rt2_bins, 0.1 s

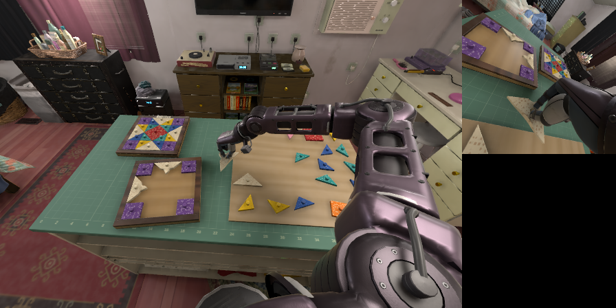R 506 -224 938, 1 -1 -100, 78 63 0, 0, tips 13 32 104, 14 49 106, 6 37 59, -8 34 53, -18 34 47. Base. Head -28 48. Camera 115 -34 1422, 59 -32 -74, -47 -88 0

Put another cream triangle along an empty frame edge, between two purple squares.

0 128 140 128 129 129 143 255 128 128 128 128 128 128 128 128 128 128 128 128 128 128 128 128 128 128 128 128
